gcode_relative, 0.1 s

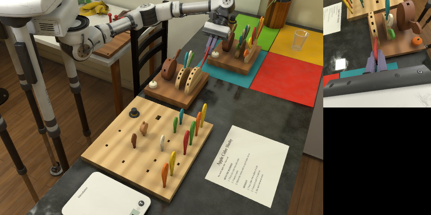R 791 89 129, -29 -68 -67, -92 39 1, 5. Base. Camera 691 -1056 844, -6 73 -68, 99 10 2

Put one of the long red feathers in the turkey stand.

G91 G1 X-0.8 Y-1.7 Z-0.8 A-0.5 B-0.4 C-0.1 S0.0
